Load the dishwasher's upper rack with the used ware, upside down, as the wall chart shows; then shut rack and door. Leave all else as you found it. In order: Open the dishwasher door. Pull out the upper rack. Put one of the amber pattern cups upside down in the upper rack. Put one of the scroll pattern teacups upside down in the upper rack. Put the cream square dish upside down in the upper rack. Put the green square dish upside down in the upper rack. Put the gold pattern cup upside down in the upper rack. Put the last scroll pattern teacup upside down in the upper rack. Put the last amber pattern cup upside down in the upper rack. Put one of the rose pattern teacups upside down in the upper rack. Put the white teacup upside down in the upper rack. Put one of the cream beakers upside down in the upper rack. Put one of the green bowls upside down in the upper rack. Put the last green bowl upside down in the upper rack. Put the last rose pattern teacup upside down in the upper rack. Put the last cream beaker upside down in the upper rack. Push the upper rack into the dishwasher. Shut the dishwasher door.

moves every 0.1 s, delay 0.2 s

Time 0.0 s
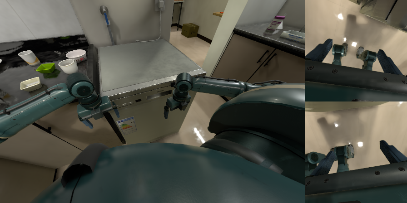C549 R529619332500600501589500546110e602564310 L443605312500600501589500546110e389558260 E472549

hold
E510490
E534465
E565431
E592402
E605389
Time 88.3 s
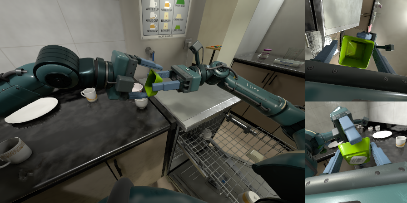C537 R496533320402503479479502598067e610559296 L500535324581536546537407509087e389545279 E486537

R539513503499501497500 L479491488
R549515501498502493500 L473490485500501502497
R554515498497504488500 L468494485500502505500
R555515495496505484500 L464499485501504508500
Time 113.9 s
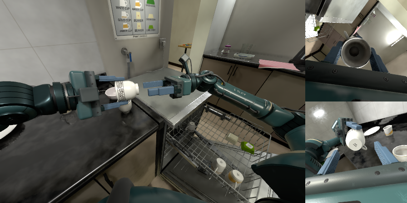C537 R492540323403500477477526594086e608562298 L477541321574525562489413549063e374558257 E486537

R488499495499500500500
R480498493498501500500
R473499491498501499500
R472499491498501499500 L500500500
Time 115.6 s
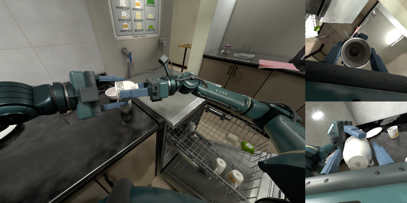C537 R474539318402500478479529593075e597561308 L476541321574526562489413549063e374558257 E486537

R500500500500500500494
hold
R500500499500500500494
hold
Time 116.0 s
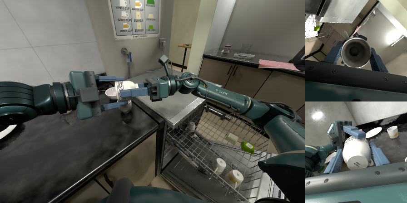C537 R474539318402500478479529593063e597561308 L477541321574525562489413549063e374558257 E486537

R500500499500500500494
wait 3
L500500501500499500520
hold
hold
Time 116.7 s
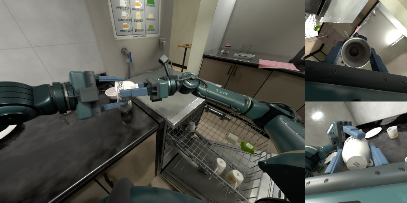C537 R474539318402500478479529593062e597561308 L477541321574525562489413549063e374558257 E486537

hold
hold
hold
R507500502
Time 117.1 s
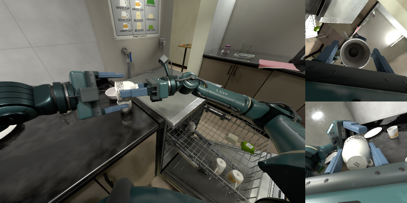C537 R474539318402500478479529593062e597561308 L477541321574525563489413549083e374558257 E486537

R519500505
R534501506500500498500
R546504505501499495500
R552508503502499490500 L495499504
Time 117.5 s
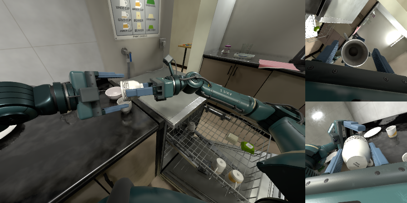C537 R482540319402501478480530593062e603561303 L477541321574525563489413549083e374558257 E486537

R555512502503499486500 L487497512
R556516502504500483500 L477495520499500502500e493489492
R556519503505500482500 L468496525496499505500
R555522504505499482500 L464498525494498509500
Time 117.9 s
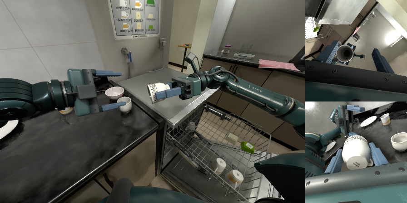C537 R505545321404520479485529594062e617552289 L471540326574527562490414549083e373556255 E486537

R554525506504499481500 L465501521491498512500
R553527508504499481500 L467503517490497514500
R552530509504499481500 L467504515489496515500
R551533511504500482500 L466505513489496515500
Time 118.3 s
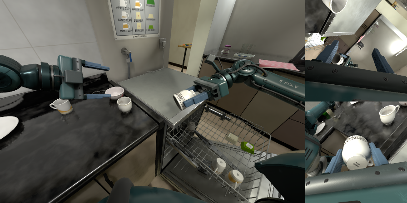C537 R528555323413546480492526596062e624545278 L456540335566545560501419559083e372550256 E486537

R550535513504500482500 L465505513489497514500
R548536514504500481500 L465506512489497514500
R546538515505499481500 L465507512489496515500
R544540517505499481500 L464507511490496515500
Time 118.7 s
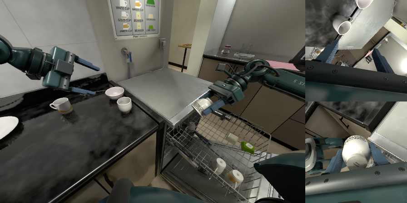C537 R549569328428568483498522598062e626542272 L442542341551567554514431571083e374543260 E486537

R542541518504500481500 L464507510490497515500
R539543520504500481500 L463508510489497515500
R537544521505500482500 L464508509489496515500e508483510
R535545522505500482500 L464509508490496515500
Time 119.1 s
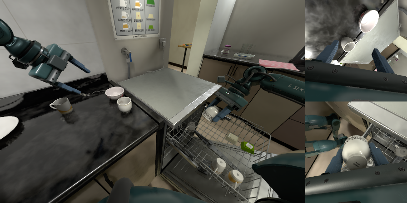C537 R567587336449585488502515599062e626543273 L426545346532584544524448582083e377537265 E486537

R532546522504500481500 L463509507490497515500
R528547523504500481500 L463511507489497515500
R526548524505500482500 L464512507489496515500
R523549524505499483500 L465512506490496515500
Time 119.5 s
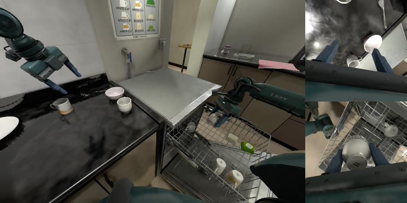C537 R581607345474596493505508599062e623549279 L411550349510594531529467590083e381532269 E486537

R519550524504499483500 L465514505490497515500
R514550525504500487500 L466516505490497515500
R508551524503500492500 L467519504490497514500
R503550522502500496500 L472521503492497512500
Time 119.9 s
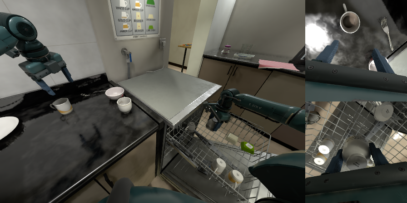C537 R589628355496600499506502600062e617558287 L396556352488598516529488595083e386530275 E486537

R499548520e478522519 L479523503494498508500
R496542516 L488518502497499504500
R494531512 L496509501
R495520506
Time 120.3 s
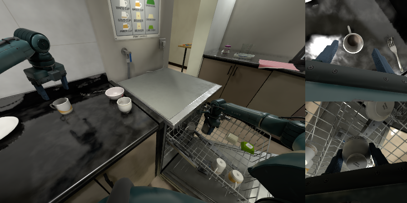C537 R590647364500600500506500600062e608567295 L386564353475597506527500596083e389531278 E486537

R497509503
hold
hold
hold
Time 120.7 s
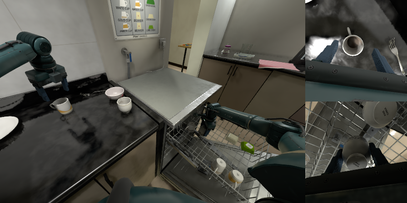C537 R588653365500600500506500600062e605570297 L386565353475597507527500596083e389532278 E486537

hold
hold
R500499501
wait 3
R499509500 L503510496e495502496
R499519500 L505520494
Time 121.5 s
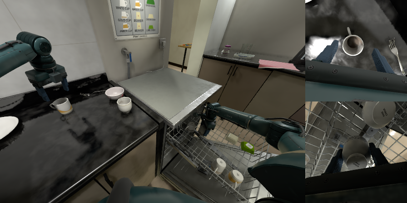C537 R588653366500600500506500600062e605570297 L386565353475597507527500596083e389532278 E486537

R500522500 L501526496
R500519501 L496526500
R500514500 L495523501
R500510500 L496516501
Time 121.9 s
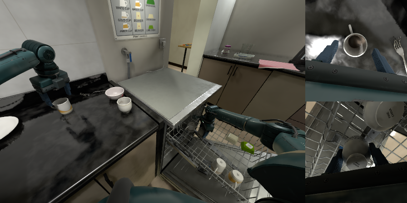C537 R588660366500600500506500600062e601574298 L387573351475597507527500596083e386536276 E486537

R501505500 L497508500
hold
hold
R500503499499500500514 L501500500500500500494
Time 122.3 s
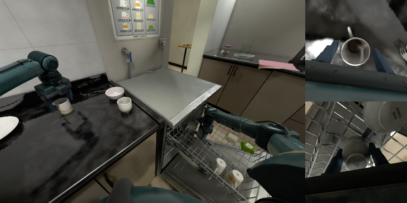C536 R588663366500600501506499600062e600575299 L385579352475597507527500596083e386538275 E486537

hold
L500500501500500500494
hold
L500500500500500500494
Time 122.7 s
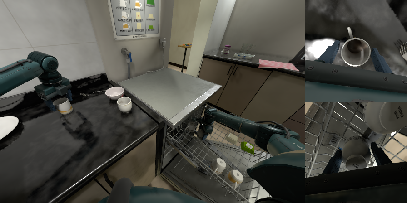C537 R588664366500600500506500600076e600576299 L385579352475597507527500596073e386538275 E486537

hold
L500500500500500500494
hold
L500500500500500500494
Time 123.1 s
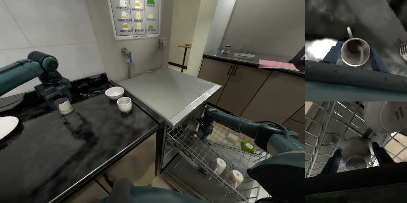C537 R588664366500600500506500600076e600576299 L385579352475597507527500596061e386538275 E486537

hold
R500498500 L500498500500500501494
R500490500 L500492500
R500479501 L501483500500500500500
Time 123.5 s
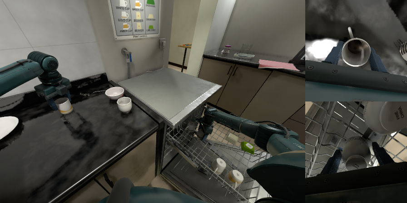C537 R588663366500600500506500600076e600575299 L385579352475597507527500596060e386538275 E486537

R501467500 L503473499501501498500
R502457497 L507467498502501496500
R504451491500500501500 L515468494504502492500e494487491
R505450484499500502505 L523474491506504488500
